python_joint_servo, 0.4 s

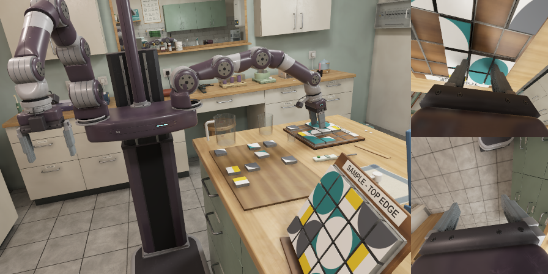R joints 9 10 19 100 0 51 -9, 423 -243 232, 0 0 -100, 0 100 0, 94. L joints 90 78 -7 51 0 46 1, 61 800 38, 0 20 -98, -100 -2 0, 54. Torso joints 779. Base. Camera 1226 29 515, -92 18 -35, 22 97 -9
right.servo_j([0.153, 0.181, 0.328, 1.748, 0.001, 0.886, -0.154])
right.gripper.move(0.094)
left.servo_j([1.568, 1.365, -0.128, 0.899, -0.006, 0.800, 0.025])
left.gripper.move(0.054)
torso.move(0.779)
base.move(0.000, 0.000, 0.000)

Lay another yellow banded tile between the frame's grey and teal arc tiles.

right.servo_j([0.153, 0.182, 0.328, 1.747, 0.001, 0.886, -0.154])
left.servo_j([1.543, 1.301, -0.118, 0.960, -0.021, 0.793, 0.086])
